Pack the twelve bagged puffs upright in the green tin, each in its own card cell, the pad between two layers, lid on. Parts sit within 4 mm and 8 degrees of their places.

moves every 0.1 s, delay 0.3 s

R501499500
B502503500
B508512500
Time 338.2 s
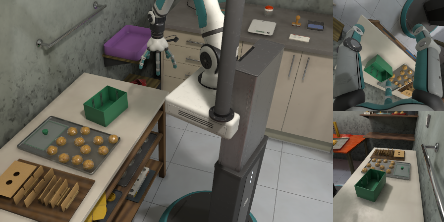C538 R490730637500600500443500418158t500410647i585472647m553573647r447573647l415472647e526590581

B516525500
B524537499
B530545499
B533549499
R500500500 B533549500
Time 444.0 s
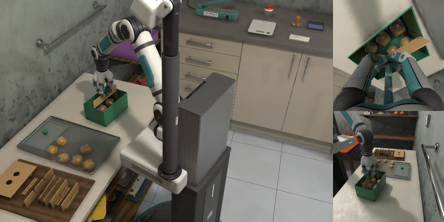C538 R419774633499600501414498550009t500489646i513495646m507511646r492511646l487495646e471650568

hold
R501506499
R501514500
R500522500
R500526500
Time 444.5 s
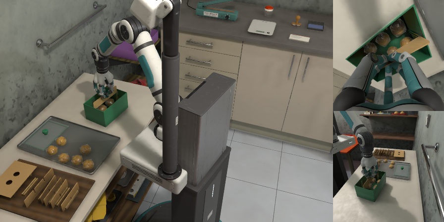C538 R419775633498600501414498550009t500489646i513495646m507511646r492511646l487495646e470651569

R501529499
R501528499500500499500
R500521500498500496500
R499513500496500492500
R500506501496500492500
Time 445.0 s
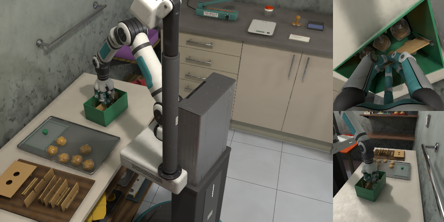C538 R419789633499600501414499550009t500489646i513495646m507511646r492511646l487495646e465657574

R500503500497500495500
hold
R501499500500500499500
hold
hold
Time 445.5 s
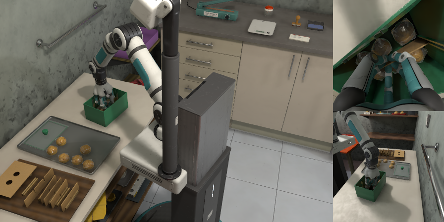C538 R418794633509599495414510550009t500489646i513495646m507511646r492511646l487495646e461663578

hold
Rt500498500i499501499m500499499r500500499l501501499
Rt500494500i503500500m502502500r498503500l497500500
Rt500492501i506499501m504504501r497504501l495499501
Ri506499501m504504501r497504501l495499501
Rm503504501l496500501
Rm501502500
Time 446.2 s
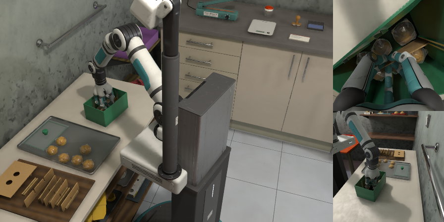C538 R418794633510599495414511550014t500485645i514495646m508512646r491513645l486494645e461664578

hold
R501499499
R502497499
R502494499
R502490499
R501489500
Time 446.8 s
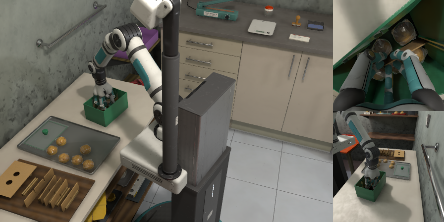C538 R419794633510599495414511550023t500481647i519494647m511516647r489516646l481494647e461664578

R501492500
hold
hold
hold
R500492500t500496500i503499500m502503500r498503500l497499500
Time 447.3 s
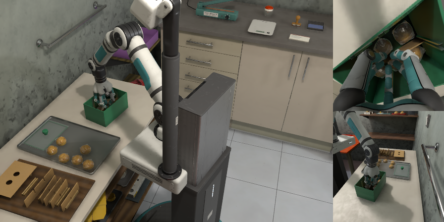C538 R419790632510599495414511550023t500481647i519494647m511516647r489516646l481494647e462661576

R500484500t500495500i504499500m503503500r497503500l496498500
R501472499
R502465499l498499500
R501469500
R501479499r500501500
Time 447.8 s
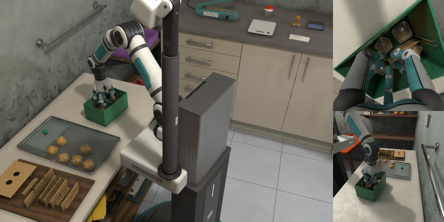C538 R419784632510599495414511550031t500476647i522493647m514519646r486518646l478493647e464658574

R500484494
R499486485500499501500
R498490470
R496494456500498501500
R495497449500498501500
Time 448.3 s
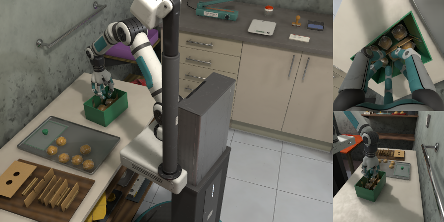C538 R419773631510599495414511550032t500476647i523493647m514519647r486519646l477492647e467654570

R495499447500498502500
R495500446
R496499446500498501500
R496499446500498501500
R495499446500498502500
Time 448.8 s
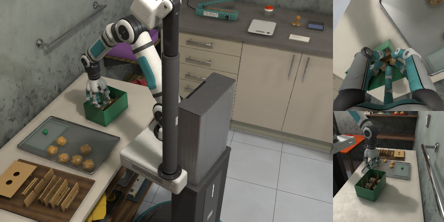C538 R415771603507600496412508547032t500476647i523493647m514519647r486520646l477492647e470643555

R495499447
R496499447500499501500
R496499447500498501500
R495499447499498502500
R495499447499498502500
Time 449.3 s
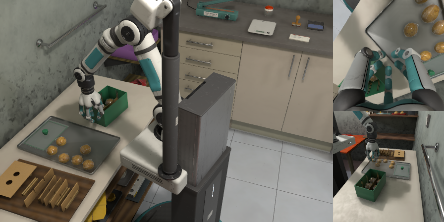C538 R412771574505600498411506545032t500476647i523493647m514519647r486520646l477492647e474638541

R496499447
R496499447500498501500
R496499447500498501500
R495499447500498502500
R495500447
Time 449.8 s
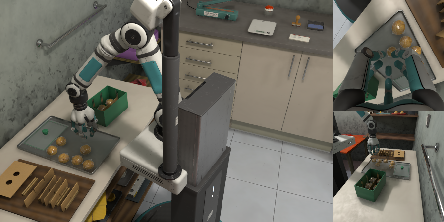C538 R408771545503600499409503541032t500476647i523493647m514519647r486520646l477492647e476636531

R495500447499498501500
R495501447499498501500
R495505448500498501500
R495510448500498501500
R495516450499498501500
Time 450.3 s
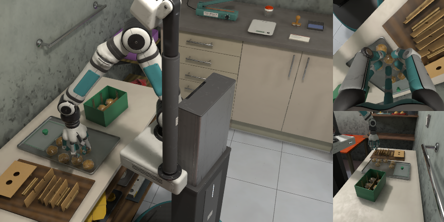C538 R405771519501600500408501538032t500476647i523493647m514519647r486520646l477492647e476636524

R495520452499498501500
R495524457
R496525462499499501500
R498520473499499501500
R499512484
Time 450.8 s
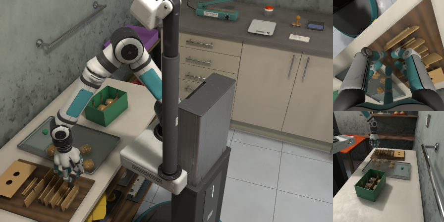C538 R401781490500600501406500535032t500476647i523493647m514519647r486520646l477492647e465641511

R500505494
R500501499
hold
hold
hold
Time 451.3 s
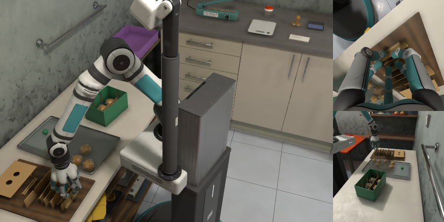C538 R400787482499600500406499534032t500476647i523493647m514519647r486520646l477492647e460645506

R502504501500499500500
R503509502
R503512502
R502512502500500499500
R501511501
R501509501
R501505500
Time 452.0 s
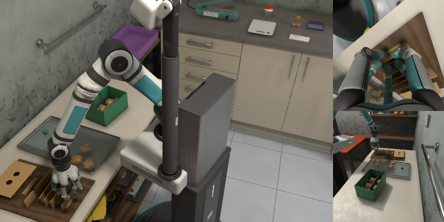C538 R400791482500600500406500533032t500476647i523493647m514519647r486520646l477492647e457647505

hold
hold
R501499501
hold
hold
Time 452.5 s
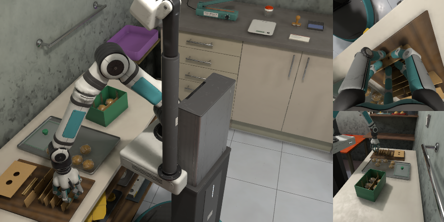C538 R400795482500600500406500533032t500476647i523493647m514519647r486520646l477492647e455649504

Rt500503500i496501500m498497500r502498500l503501500
R500499501t500507500i493502500m496495500r504495500l507502500
Rt500510500i490503500m494492500r505492500l509503500
R500499501t500510500i494502500m494492500r506491500l510504500
R500499500t500505500i494502500m496496500r503496500l506502500
R500499500t500504500i495502500m499499500r503496500l505502500
Rt500502499i494502497m497496497r503496497l505502497
R500500501t500505496i491504493m494492494r506492494l509503493
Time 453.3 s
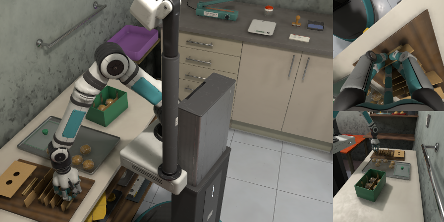C538 R400795482500600500406500533013t500487647i515495647m509512647r491512647l486495648e455649504

Rt500501500i497502499m498497499r502497499l503501499
Ri497502500m498497500r502497500l502502500
Rl503502500
R501498500m497496499r503496499
R501493500i496503497l504503497
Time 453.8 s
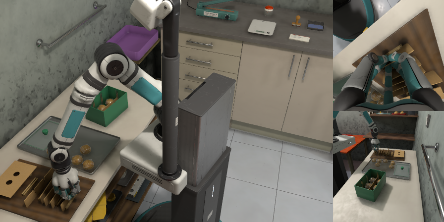C538 R400795483500600500406500533009t500489646i512495647m508511647r492511646l488495647e455649504

R501486501i495503497m497495497l505503497
R501475501m496495497r503495497l505504497
R501466503500499501500i495504497m496495497r504495497
R503461514500495500500i494504497m496495497l506504497
R504461528500491500500i494505496m496494496r504495496l506505496
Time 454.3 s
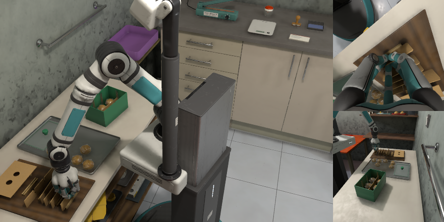C538 R400792483500600500406500533009t500489647i512495648m508511648r492511648l488495648e457648505

R504465539500488500500r504494496
R504470544500487500500i493505496r504494496l507505496
R504475548500486500500m495494496
R505479550501485500500i493506496r505493496l507506496
R505484552501485499500i493506495m495493495r505493495l507506495
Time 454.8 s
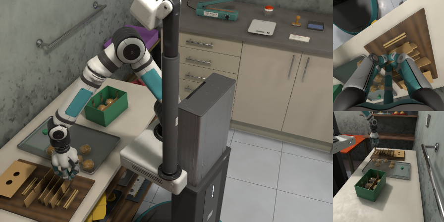C538 R401771495499600500402500520009t500489647i512495648m507510648r493510648l488495648e473637516

R505488553501486500500i492506495l508506495
R505493554501486500500
R505497554501486500500i492507495
R505499555501486500500m495492496r506492495l508507495
R505500555501486500500i491507494m494492495l509507494
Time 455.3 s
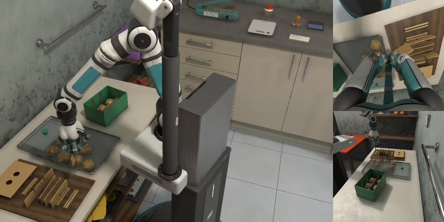C538 R403763520500600499400500496008t500489647i512495647m507510647r493510647l488495647e481634524

R505500555501486500500
R505500555501487500500l509507494
R505500555501487500500i491507494m494491494r506491494
R505500555501486500500
R505499555501486500500m494490494l510508494
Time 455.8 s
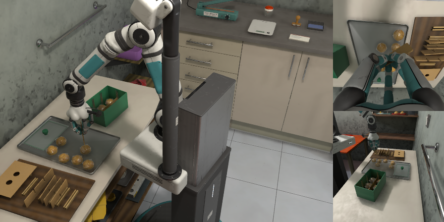C538 R406762552500600499405500467008t500489647i512496647m507510647r493510647l488496647e482634532

R505499555501486500500i490508494r507490494
R505500555501486500500i490508493l510508493
R505500555501487500500
R505500554501487500500m493490493r507490493l510508493
R505499554501486500500i489509493
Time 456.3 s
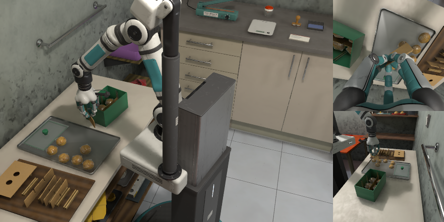C538 R409762581500600499417500445008t500489647i512496647m507510647r493510647l489496647e478637542

R506499554500486500500m493489493r507489493l511509493
R506500553500486500500i489509493r507489493
R505504551501486500500i489509492l511509492
R504508544501487500500
R503511529501490500500m492489492r507489492
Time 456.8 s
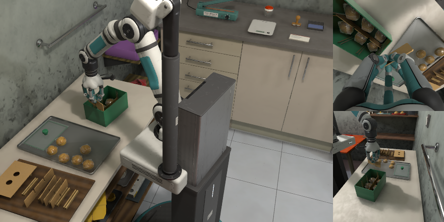C538 R412762611500600499433499425008t500489647i511496647m507510647r493510647l489496647e473642555

R502512513501494501500i488509492m492488492r507488492
R501507503501497501500
Ri488510492l512510492
Ri488510491r508488492l512510491
R501499499500500500500
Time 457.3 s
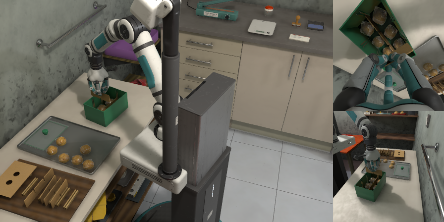C538 R414767627500600500448500414008t500489647i511496647m507510647r493510647l489496647e470648564

hold
hold
R503502500499500501500m492487491r508487491
R504505499498501501500i487511491
R504507499l512511491
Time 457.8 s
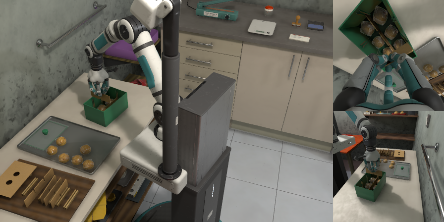C538 R414768627500600500449500414008t500489647i511496647m507510647r493510647l489496647e470648564

R502508500m491487491l513511491
R501508500i487511490
R501508500
R501507500m491486491r509486491l513511490
R501506500
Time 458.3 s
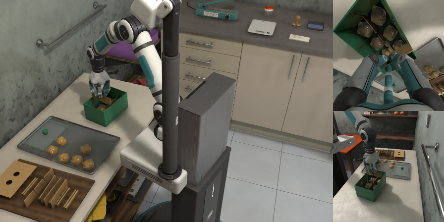C538 R415772627499600498448498415007t500489647i511496647m507510647r493510647l489496647e470649566

Rm491486490r509486490
R501501499i487512490
hold
Rm491486490r509486490l514512490
Ri486512490
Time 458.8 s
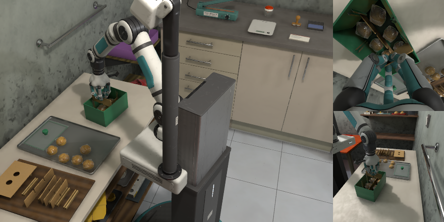C538 R415774627499600498448498415007t500489647i511496647m507510647r493510647l489496647e469650567

hold
R501500500i486512489
R501506500m491485489r509485489l514512489
R501514500
R501522500i486513489
R501527500l514513489
R501523500
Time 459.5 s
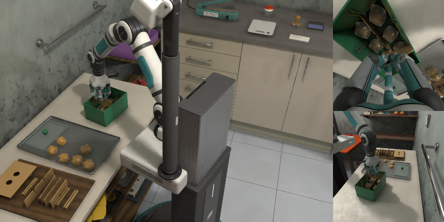C538 R415778627499600498448498415007t500489647i511496647m507509647r493509647l489496647e468651568

R501517500
R501511499
R501511499l514513489
Rm491485489
R501505499
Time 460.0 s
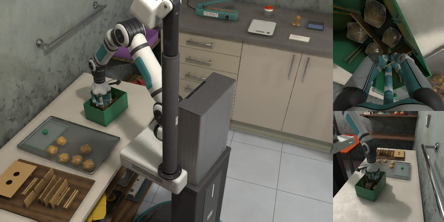C538 R414788627499600498448498415007t500489647i511496647m507509647r493509647l489496647e464656572

Ri485514489m491484489r510484489l515513489
hold
Rl515514489
hold
R501499500i485514488l515514488
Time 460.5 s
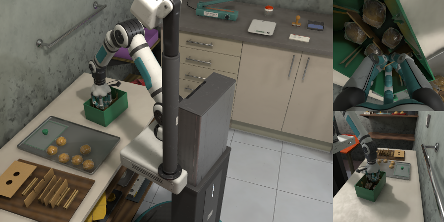C538 R414790627499600498448498415007t500489647i511496647m507509647r493509647l489496647e464657572

Rm490484489
hold
Rr510483488
Rt500499500i486514488m491484488r509484488l514514488
Rt500496500i490513489m493487489r507487489l510512489
Rt500493500i494511489m496491489r504491489l506511489
Rt500492500i497511490m497493490r503493490l503510490
Ri498510492m498494492r502494492l502510492
Ri499509494m499494494r501494494l501509494
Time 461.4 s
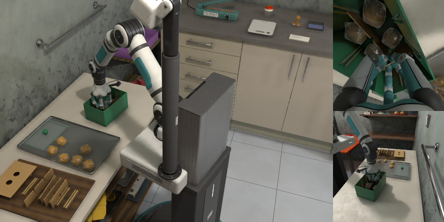C538 R414790627499600498448498415010t500485647i511496645m507510645r493510645l489496645e464657572

Ri500508496m499494496r500494496l500508497
R501500500i501508498m500495497r500495497l498507498
R502501500i503507500m501495499r499495499l497507500
R502498500i504506501m501496500r499496500l496506501
R502492500i505506503m502496501r498496501l495505503
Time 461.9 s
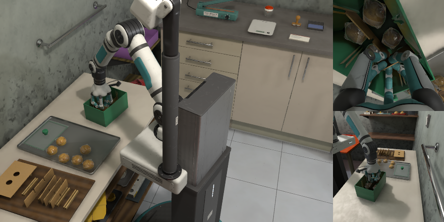C538 R414790627499600498448498415016t500480647i512497640m507512642r492512642l488497641e464657572

R501487500i506505503m503496501r497496501l494505503
R501486500i506504503m503497501r497497501l494504503
R501489500i507503503m504497501r496497501l493503504
Ri508502504m504498501r496497501l493502504
Rm505498501r495498501l493501503
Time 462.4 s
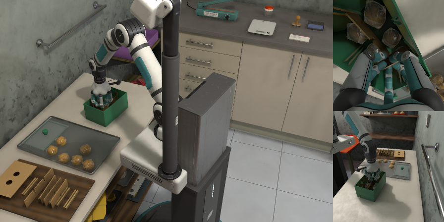C538 R415786627499600498448498415018t500480647i514498643m508513644r492513644l486498643e465655571

Ri507501503m505498501l494501503
Ri506500502l494500502
Rm504499501r497499501l495500502
R500501499i504499501l496499501
R500504499m502500500r498500500
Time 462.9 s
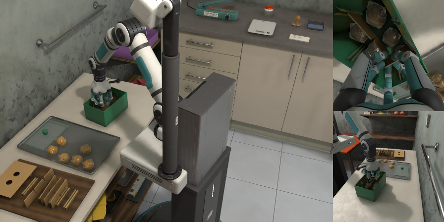C538 R415785627499600498448498415021t500480647i519497647m511514646r489514646l481497647e466654570

R500507499i501499501l499499500
R501509499i500499501m501501500r499501500l500499500
R501509499i499499500m499501500r500501500l501499500
R501508499i497499499m498502500r501502500l502499499
R500505499r502502500l503499499
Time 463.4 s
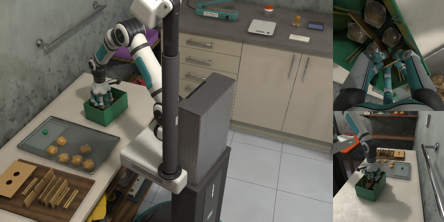C538 R415788627499600498448498415024t500480647i522495648m514514647r487514646l478495648e465656571

Ri497499499
hold
hold
hold
Rt500498500i502500500m501502500r499502500l498499500
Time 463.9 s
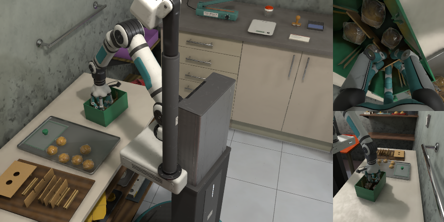C538 R414790627499600498448498415024t500480647i519494647m512516647r488516646l481494647e464657572

hold
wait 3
R501499500
R502499501
hold
R502498501
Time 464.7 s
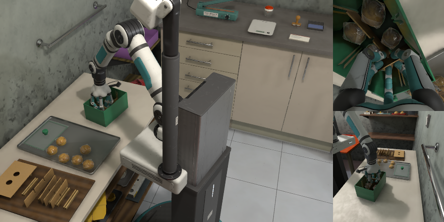C538 R414790627499600498448498415028t500478647i521494647m513518647r487518647l479493647e464657572

R501493501
R501488501
R501486500
R501488499
hold
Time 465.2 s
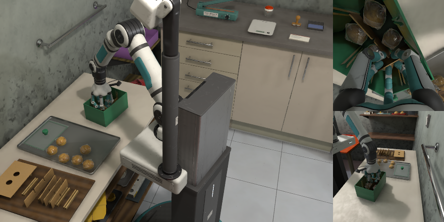C538 R415788627499600498448498415028t500478647i521494647m513518647r487518647l479493647e465656572

R501497500
R501499500
hold
Rt500502500i498500500m499498500r501498500l502501500
Rt500503499i495501498m497496498r502496498l505502498
Rt500507497i490503495m494492496r505493496l509503496
